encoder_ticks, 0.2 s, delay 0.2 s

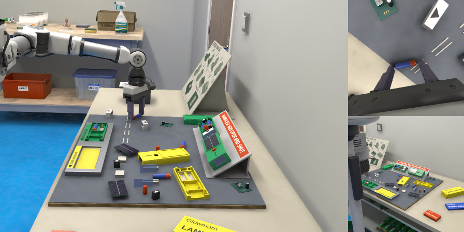R joints -91 92 100 84 87 80 40, 618 440 850, 0 0 -100, -54 -84 0, 61. Torso joints 648. Base. Camera 671 -965 1346, 6 94 -33, 100 -5 5
1015,3096,3191,3006,3038,2955,2503,61,648,0,0,2048

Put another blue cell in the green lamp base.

1015,3096,3191,3006,3038,2955,2503,44,649,0,0,2048
